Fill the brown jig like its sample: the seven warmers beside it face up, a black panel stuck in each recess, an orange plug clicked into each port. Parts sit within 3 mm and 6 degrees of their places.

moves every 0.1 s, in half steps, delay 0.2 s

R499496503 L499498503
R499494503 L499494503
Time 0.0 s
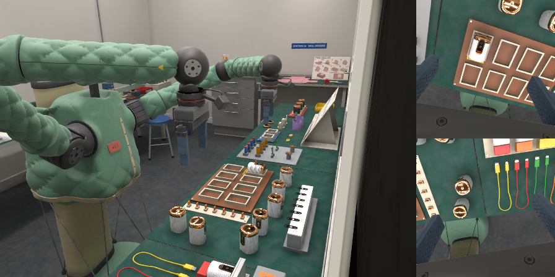C519 R489574431500600500466500406110e363512414 L560589559500600500467500406110e519551678

R499488503e517490501 L499488503e505496490
R497478503e517480501 L499478503e506486492
R497470503e517470501 L497470503e506478492
R497462503e519464500 L497462503e506470492
R499454503e519458500 L499454503e505462490
R499446503e520454502 L499448503e505458490
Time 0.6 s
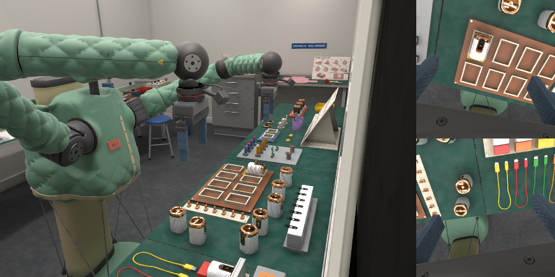C519 R489570431500600500467500406110e363509414 L560586559500600500466500406110e519547678

R499440503e518452505 L499442503e504458488
R499444504e518452505 L499446503e505460490
R499452504e520456502 L499452503e505462490
R499456503e519458500 L499458503e505466490
R499456503e519458500 L499458503e505464490
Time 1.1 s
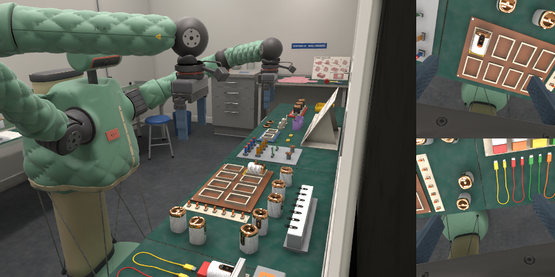C519 R489557431500600500467500406110e363497414 L560572559500600500466500406110e519535678

R497456503e517458501 L499458503e506464492
R497456503e517458501 L497456503e506464492
R497452503e520456502 L497452503e505462490
R497454503e520458502 L499456504e505464490
R499454503e520458502 L499456504e507464489
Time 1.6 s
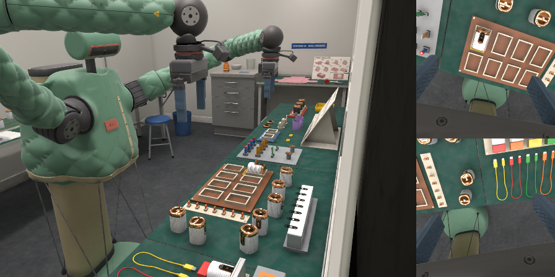C519 R489545431500600500467500406110e363484414 L560561559500600500466500406110e519522678

R499458504e521460499 L499460503e507468489
R499454504e520456502 L499456503e507464489
R499456503e520456502 L499456503e505464490
R497456503e519458500 L497456503e505464490
R497456503e519458500 L497456503e505464490
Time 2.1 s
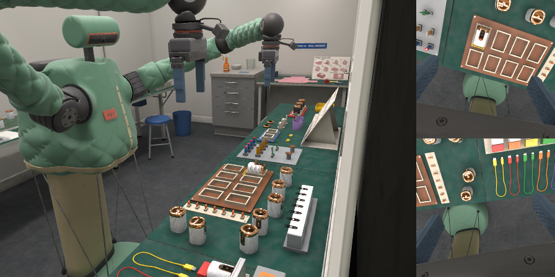C519 R489535431500600500467500406110e363475414 L560551559500600500466500406110e519513678

R499452503e520456502 L499454503e507462489
R499454503e521456501 L499454503e507462489
R499454504e521456499 L499456503e507462489
R497454505e519456500 L497456503e505462490
R497454503e520456502 L497454505e505462490
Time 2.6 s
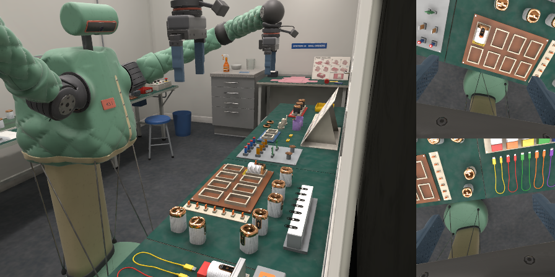C519 R489524431500600500467500406110e363464414 L560539559500600500466500406110e519502678

R497456503e520456502 L499456504e505464490
R499454503e521456501 L499454503e507464489
R499452503e521454501 L499454503e506462487
R499456503e521456501 L499456503e507462489
R497462505e521458499 L497464503e507466489
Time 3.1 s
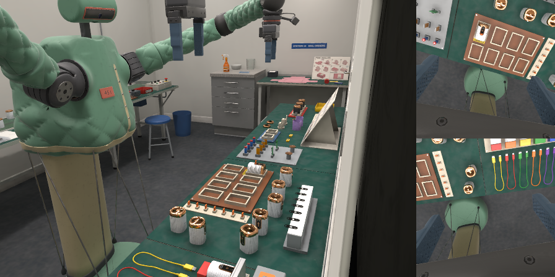C519 R489513431500600500467500406110e362452414 L560528559500600500466500406110e519491678

R497472505e521468499 L497474503e508474491
R497482503e521480499 L499482504e507486489
hold
R499494503
hold
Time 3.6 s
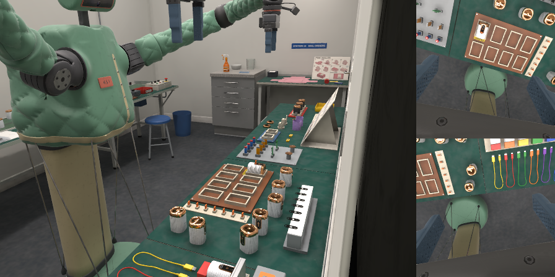C519 R489505431500600500467500406110e363443414 L560521559500600500466500406110e519482679

hold
L497496503
L497498503
L496508499499500498500
L496522493499500496500
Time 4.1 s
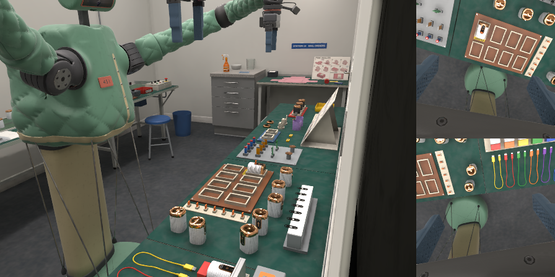C519 R489505431500600500467500406110e363443414 L560520559500600500466500406110e519482679

L497544484498500492500
L495564478494500489500
L493584471493500485500e517532486
L494592468492500484500e517532482
L491596467494500483500e520536477
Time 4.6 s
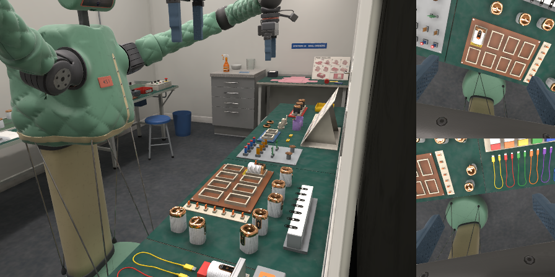C519 R489505431500600500467500406110e363443414 L559530556505600499466500406110e521485678

L491594467494500483460e521540474
L491594465492500484500e520538472
L493596466492500484500
L493598466492500484500
L493596465492500484500
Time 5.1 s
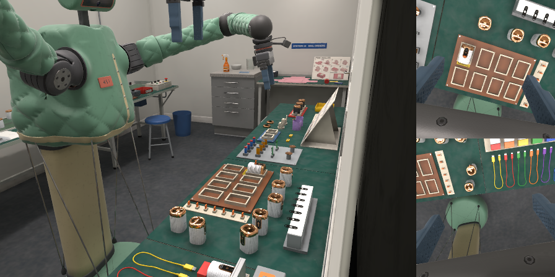C519 R489505431500600500467500406110e363443414 L558558545521597493467500406076e526495673

L491596465494500483500
L491596467494500483500e521544455
L493594466492500484500
L493594465492502484500
L491594467492502484500
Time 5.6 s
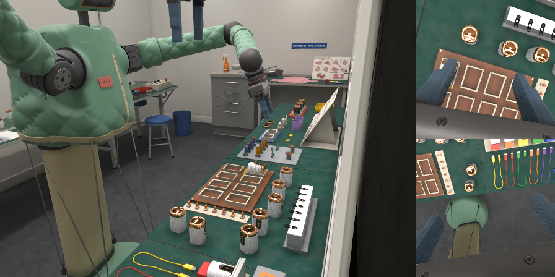C519 R489505431500600500467500406110e363443414 L557581536534593488467501406070e530504667

L491594467492500484500
L491596467494500483500e516562446
L491596465494500483500e514566441
L493592465492500484500e511570444
Re521500499 L491592467492500484500e509574444
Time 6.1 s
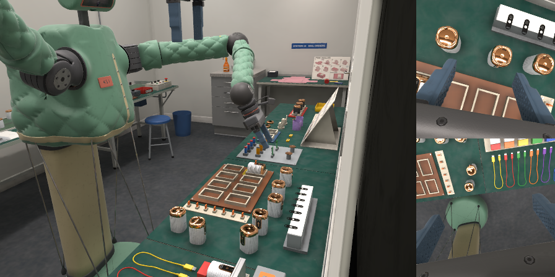C519 R489505431500600500467500406110e363443414 L555608526548586483466500406070e534518655

L493582471495500485500
L494570475496500487500
L496546482495500491500
L496526493496500495500
L496510499
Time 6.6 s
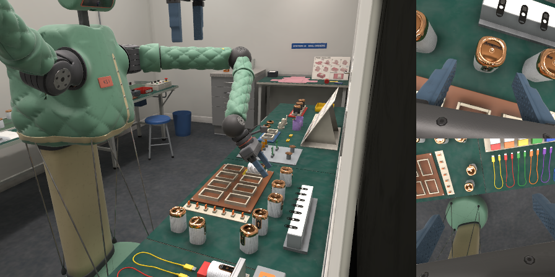C519 R489505431500600500467500406110e363443414 L553631517559578479466500406070e536534643

hold
hold
hold
hold
hold
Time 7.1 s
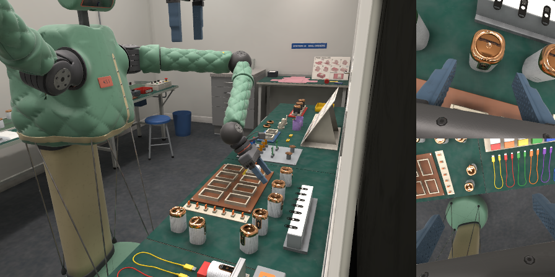C519 R489505431500600500467500406110e363443414 L553635516561577478466500406070e536538641

L499496503
L499494504
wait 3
L502510499
L506524498
L512534498
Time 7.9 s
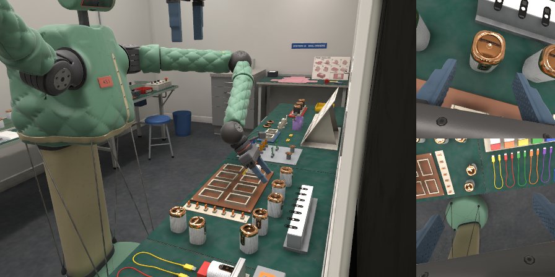C519 R489505431500600500467500406110e363443414 L553634516561577478466500406070e536538641

L518536496
L525534494
L530526490
L529516491
L523510493500500500465
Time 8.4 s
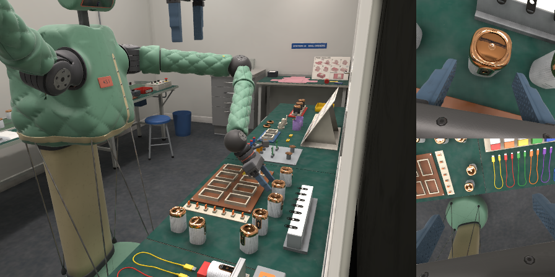C519 R489505431500600500467500406110e363443414 L557643515560577478466500406070e535543639

L516504497
L508498499
L503496501
hold
hold
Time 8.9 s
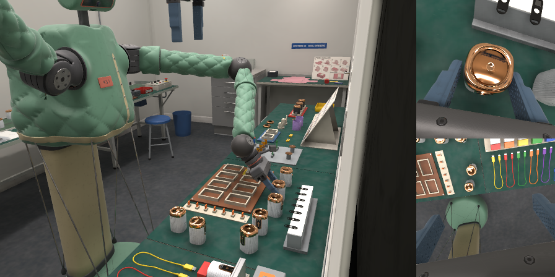C519 R489505431500600500467500406110e363443414 L563646513560577478466500406048e535545637

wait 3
L499488503501500502500
L497476503502500508500
L492464509508500516500
L485458513510502524500
L477458520510502530500
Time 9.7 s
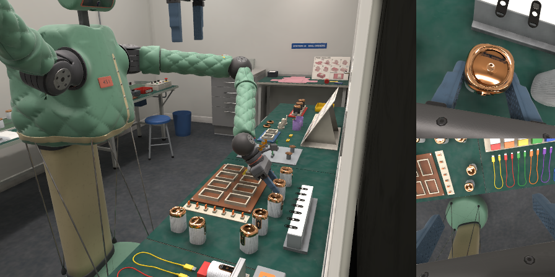C519 R489505431500600500467500406110e363443414 L563644513559578479466500406048e535543637

L468466530511502534500
L461476536514502535500
L455486542514502537500
L454492545514502537500e499494511
L454494545514502537500e499498511
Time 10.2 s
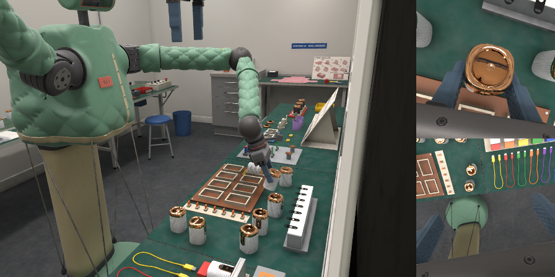C519 R489505431500600500467500406110e362443414 L557636519535593487465500406048e536533642

L456494544514502537500
L454496547514502537500
L454496545514502537500
L452498545516502537500
L454500545516502537500
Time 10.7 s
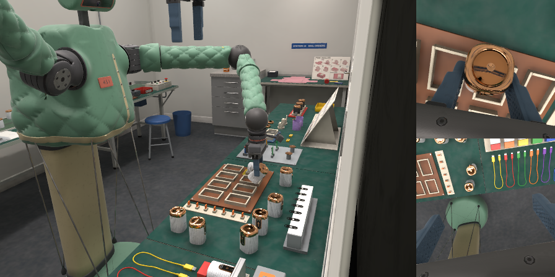C519 R489505431500600500467500406110e362443414 L545635529502600499463500407048e535531647

L456500546514502537500
L456502546514502537500
L454502547516502537500e499528496
L454502547516504537500e499526492
L456502544516504537500
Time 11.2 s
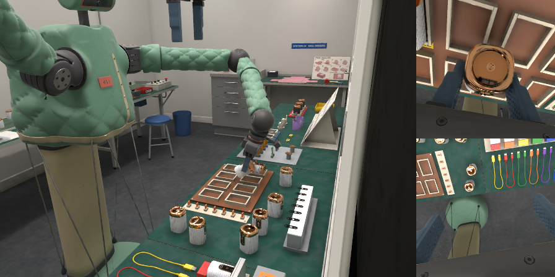C519 R489505431500600500467500406110e362443414 L533635541470594512462499408048e535537651

L456506544516502535500
L457506543516502535500
L461506542515502533500
L468506536514502529500
L477502526511502520500
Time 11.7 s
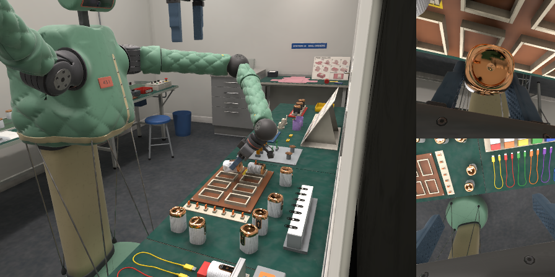C519 R489505431500600500467500406110e362444414 L522637552442577525459500409048e534543653

L484500516506502511500
L492498509
L497498505501500502500
hold
hold
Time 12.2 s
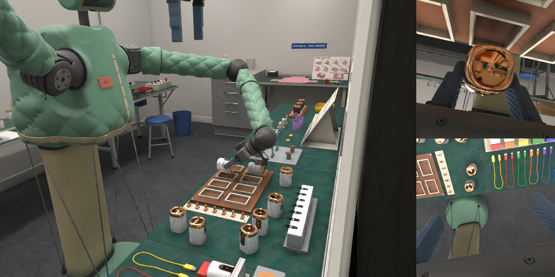C519 R489505431500600500467500406110e362444414 L517638557431565532458500409048e533548653

L498506501e501506483
L500516500e500512481
L500524500e499518484
L498530501498498501500e499524484
L498528501
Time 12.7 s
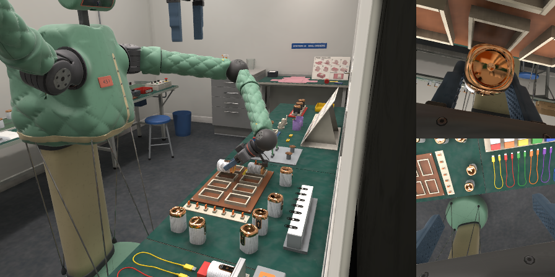C519 R489505431500600500467500406110e362443414 L517641557431565532458500409048e533550652

L499524503
L499514503
L499508503499500498514
L499504503
hold
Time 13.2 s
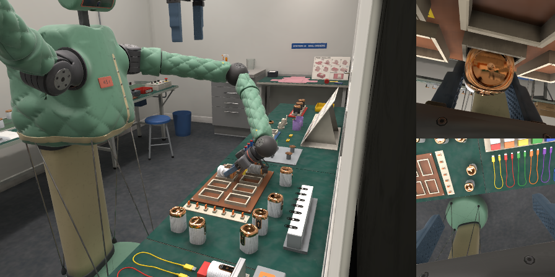C519 R489505431500600500467500406110e362444414 L517647557430565531459499409048e533553651

hold
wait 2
L501490502499500496500
L501478502498500492500
L503458501492500484500
L502442499488500477500
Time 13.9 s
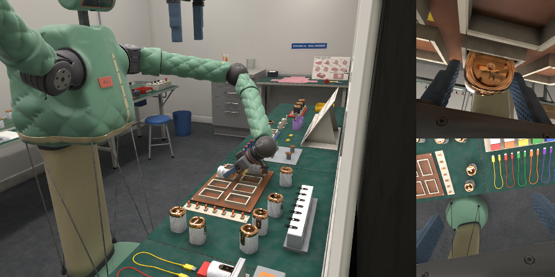C519 R489505431500600500467500406110e362444414 L517647557431566531459500409062e533553651

L504430492486498471500e503446522
L504428480486496469508e503444516
L503444457487490473500e504460494
L501466432490482476500e507476470
L501486407494476481500e510496440
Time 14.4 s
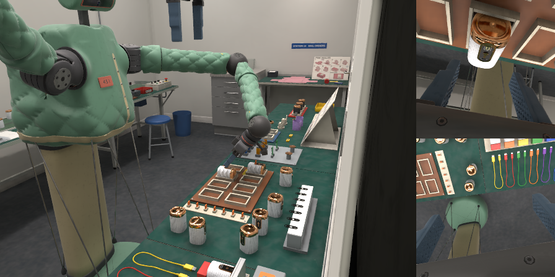C519 R489505431500600500467500406110e362443414 L518633555447581523460500408062e533540658

L501496394495472485500e510508421
L501504386495470485500e509510411
L500504384495470485500e507504411
L499502387497470484500
L499502389499470484500
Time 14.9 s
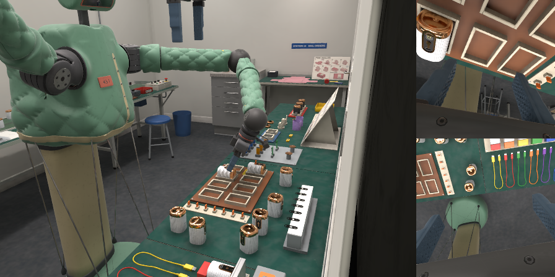C519 R489505430500600500467500406110e363443414 L519630530458591508480500402070e535536645

L501502388499470484500
L501504388499470484500
L500504391499470484500e489498394
L499504389501470485500
L501502388503468484500
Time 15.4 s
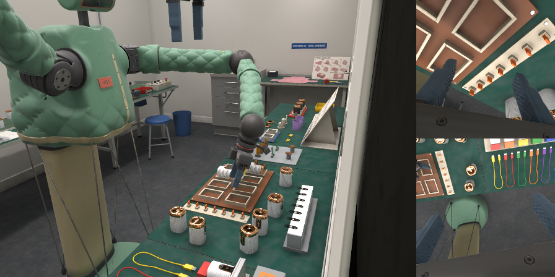C519 R489505431500600500467500406110e363444414 L519631500471596498507500400070e536536621

L502502390503468484500
L502502392503470484500
L501502392503472484500
L501502394505470484500e450504373
L502502396506470485500
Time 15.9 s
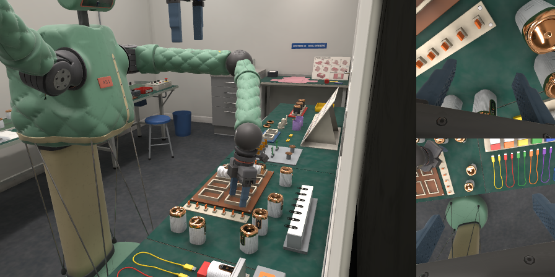C519 R489505431500600500467500406110e363443414 L520633467486599495537500407070e528534586

L500500405506474487500
L499500420507478489500
L500498443503484491500
L500498468502490493500
L503496489
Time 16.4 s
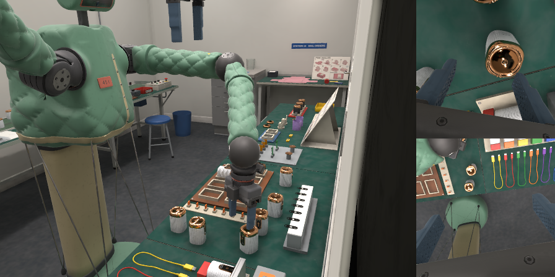C519 R489505430500600500467500406110e363443414 L520634443497600499557501418070e517534564

L500496500500498500500
hold
hold
L506502506
L513508513499502498500
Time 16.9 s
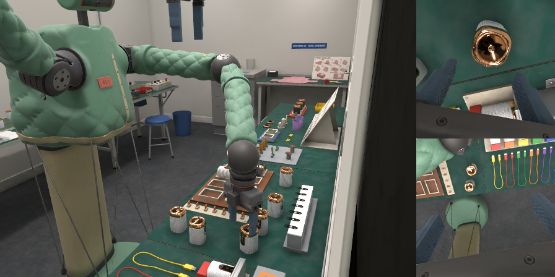C519 R489505431500600500467500406110e363443414 L521634439500600500561500420070e514535559

L519516519499504498500
L519520519500504500500
L516524516
L508524510
L502520506
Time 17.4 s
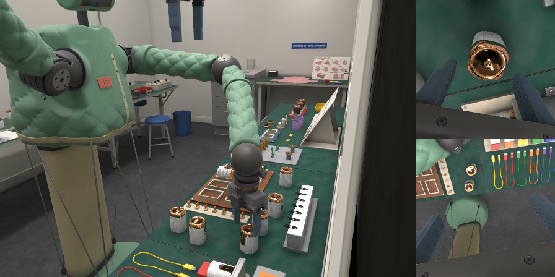C519 R489505431500600500466500406110e363443414 L524638441500600500559500419070e515537561

L499512503500502500465
L499506503
hold
hold
hold
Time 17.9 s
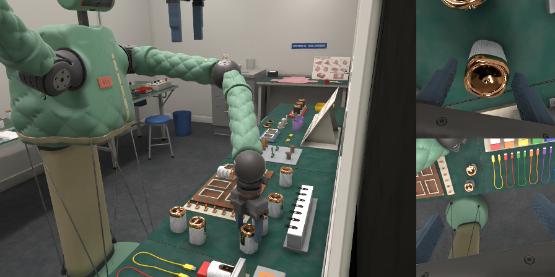C519 R489505431500600500467500406110e363443414 L525643442500600500558500419057e515540561

hold
hold
L499492503
L499488503499502498500
L499488503499518498500
L499492503500540500500
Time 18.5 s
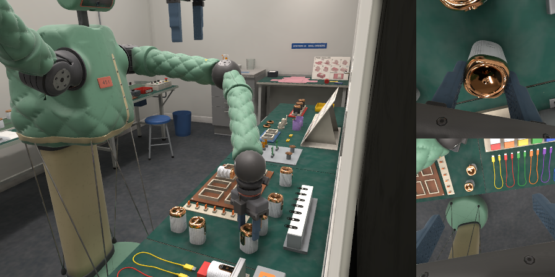C519 R489505431500600500467500406110e363443414 L526643442500600500558500419048e515540561

L499496503500566500500
L499496503500584500500
L497496503500594500500
L499494503500592500500e489518485
L499496503500578500500
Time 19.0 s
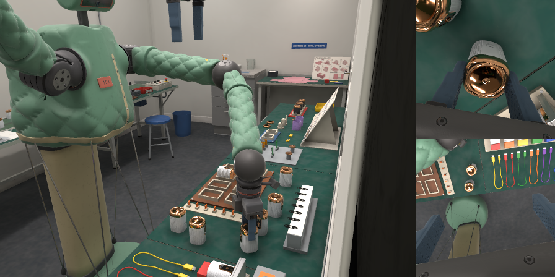C519 R489505431500600500467500406110e363443414 L525642442500600500501500400048e515541562

L499496503500556500500
L499498503500530500500
L499500503
L499502503
L499502503500498500518
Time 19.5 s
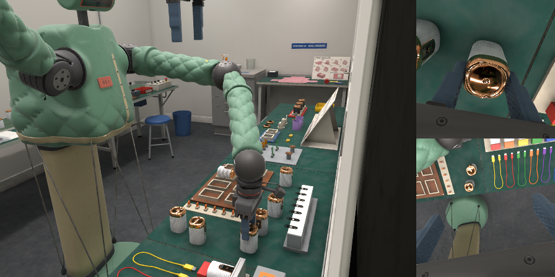C519 R489505431500600500467500406110e363443414 L526642442500600500459500409048e515542562

hold
hold
hold
hold
hold
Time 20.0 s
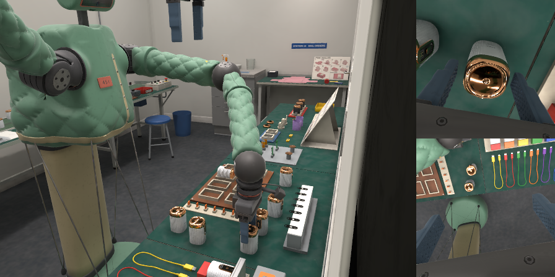C519 R489505431500600500467500406110e363443414 L526643442500600500459500409066e515542561

L499488503497500497500
L499480503495500491504
L497470503492500484500
L493468504491500478500
L490470508487500473500
L488478508486500469500
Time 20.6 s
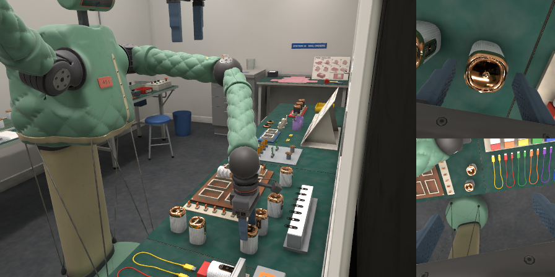C519 R489505431500600500467500406110e363443414 L525639442508600496459500409070e516538563

L482482510486500469500
L480486511486500469500
L480490511486502471500
L482490508487502475500e487478481
L488492508492500482500
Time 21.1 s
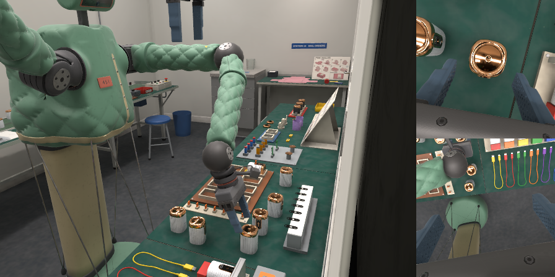C519 R489505431500600500467500406110e363443414 L521635444537591483459500409070e517523564

L494492506496498489500
L496496506498500494500
L499496503
L499496503500500500500
L499496503
